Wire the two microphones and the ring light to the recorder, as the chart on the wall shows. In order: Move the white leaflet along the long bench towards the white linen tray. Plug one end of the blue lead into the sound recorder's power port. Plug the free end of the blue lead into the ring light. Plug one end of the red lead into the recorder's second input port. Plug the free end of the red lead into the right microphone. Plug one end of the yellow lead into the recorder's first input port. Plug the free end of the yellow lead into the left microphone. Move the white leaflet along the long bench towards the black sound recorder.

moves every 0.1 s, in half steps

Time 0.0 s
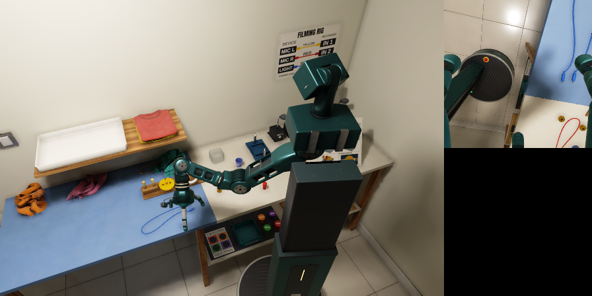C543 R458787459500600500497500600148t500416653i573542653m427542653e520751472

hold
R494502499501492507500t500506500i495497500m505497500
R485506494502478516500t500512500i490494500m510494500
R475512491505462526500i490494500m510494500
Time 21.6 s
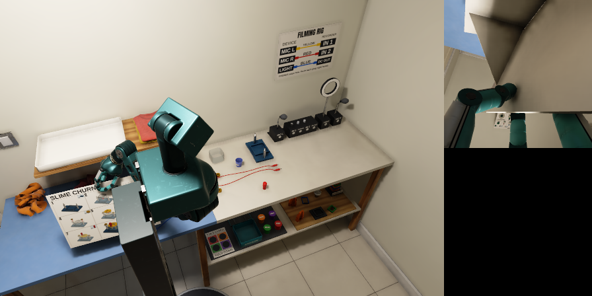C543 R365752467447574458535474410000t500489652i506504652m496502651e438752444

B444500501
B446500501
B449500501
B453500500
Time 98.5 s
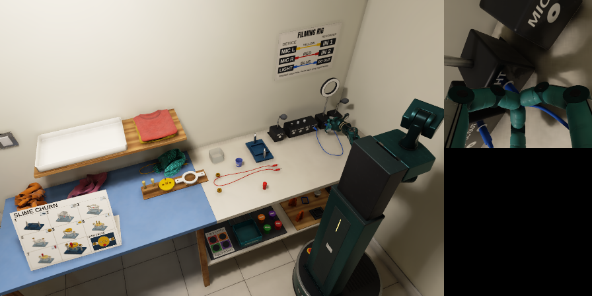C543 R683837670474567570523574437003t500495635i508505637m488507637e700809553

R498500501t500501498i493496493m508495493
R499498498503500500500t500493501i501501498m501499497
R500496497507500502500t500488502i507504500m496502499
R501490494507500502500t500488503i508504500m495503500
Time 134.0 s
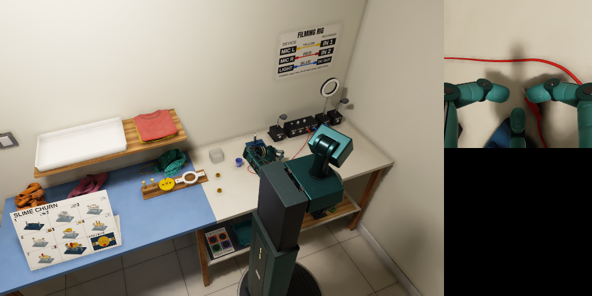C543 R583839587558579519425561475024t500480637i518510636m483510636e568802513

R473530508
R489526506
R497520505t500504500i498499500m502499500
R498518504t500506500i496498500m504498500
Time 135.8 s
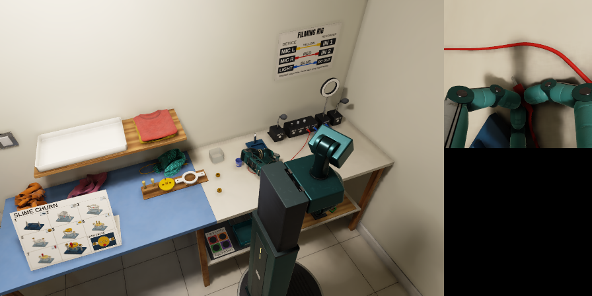C543 R581845589557579520425561475008t500494635i515509636m488507636e565792518

Rt500500499
Ri495497497
R500502503500500500500
hold
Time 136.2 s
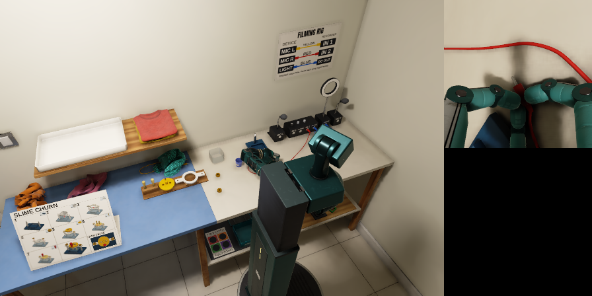C543 R580845589557580520424560475008t500494634i515509637m489506636e565792518

Ri495497497
hold
R502502499
hold
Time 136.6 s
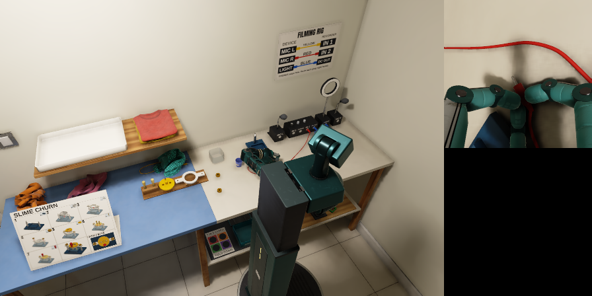C543 R580845589557580520424560475008t500494634i516509637m490506635e565792517

hold
hold
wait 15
R502494499499502498500
R502484499
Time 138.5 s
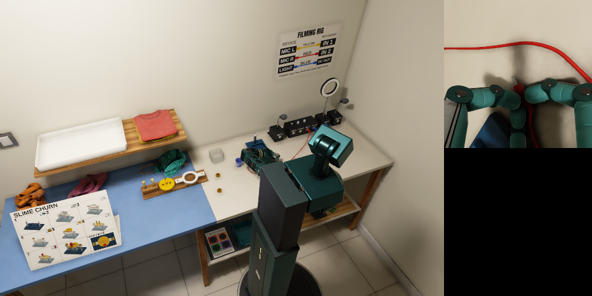C543 R580845589557580520425561475008t500494634i516509637m489506635e565792518

R502468496499502498500
R504454492
R503438485499502498500
R506424478499502496500
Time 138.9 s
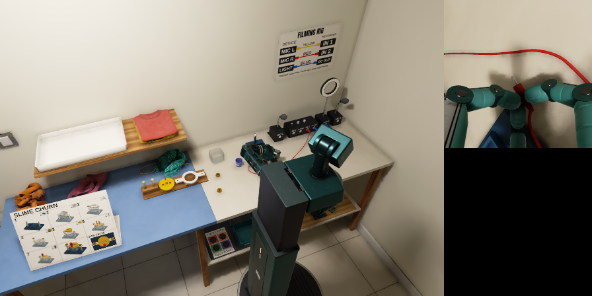C543 R581837588558579519425561475008t500494634i516509637m489506635e566798515

R510404484
R515390490
R518384494499500498500
R518386494
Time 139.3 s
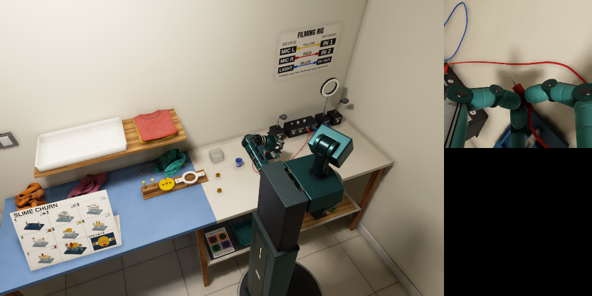C543 R583815585559579518425562475008t500494634i516509637m489506635e566798515

R521384488t500500501i495497497m502499499
R521384481498500501500t500499501i496498497
R522386476
R521386471
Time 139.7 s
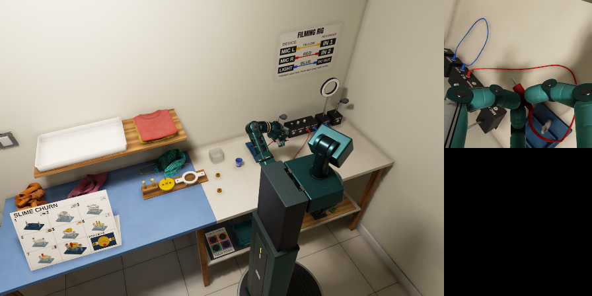C543 R588786581558579518425561475008t500493635i515509637m489506636e566790519

R522388470
R522388470500500500500i497498498m501499499
R521388471500498500500
R521390471
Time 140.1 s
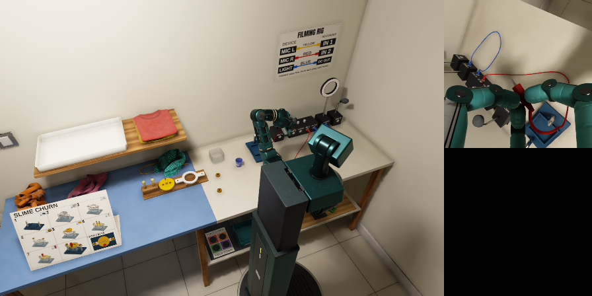C543 R593761575558579518425561474008t500493635i515509637m489506636e564778523

R520402474502498499500m502499499
R517418479502496499500i496498498
R513436485
R510452487500498500500i497498498
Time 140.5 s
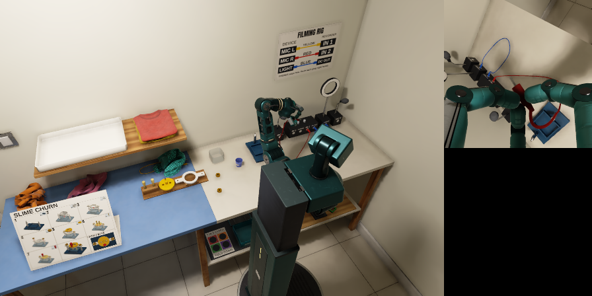C543 R597742570558579520426561473008t500493635i515509637m489506636e564766526

R505476493
hold
R500500500
hold
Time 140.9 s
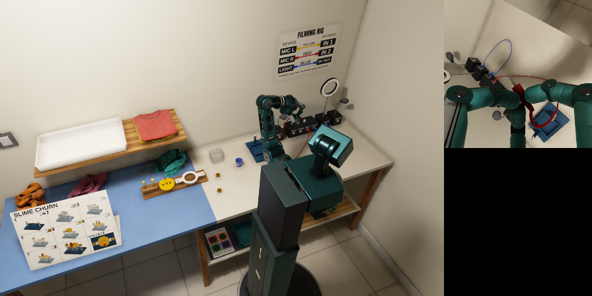C543 R597739569558579520426561472008t500493635i515509637m489506636e564764526

hold
hold
B504500500
B512500501
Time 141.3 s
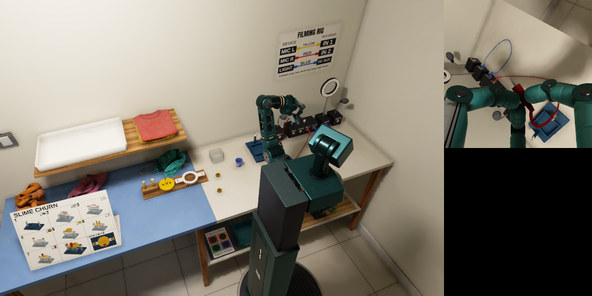C543 R597739569558579520426561473008t500493635i515509637m489506636e564764526

B521500502
B529500502
B536500503
B543500504
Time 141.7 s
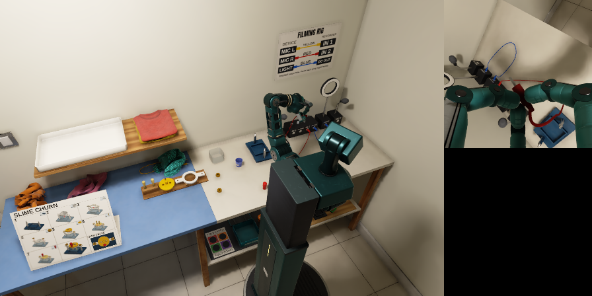C543 R608739573558579521426561472008t500493635i515509637m489506636e575764530

B550500504
B556500504
B559500504
B564500505
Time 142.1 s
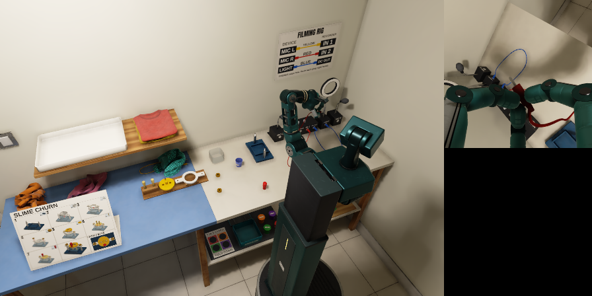C543 R630739581557579521426561471008t500493635i515509637m489506636e597764538

B567501505
B569501505
B569500503
B569500503
